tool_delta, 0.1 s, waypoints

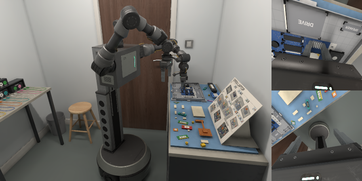R 195 401 1122, 0 100 0, -50 0 -87, 110. L 428 664 1554, 1 100 0, 17 -1 99, 31. Base. Camera 1509, -2 40 92, 100 4 0

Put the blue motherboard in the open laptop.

R500500500 L500500500500500501516
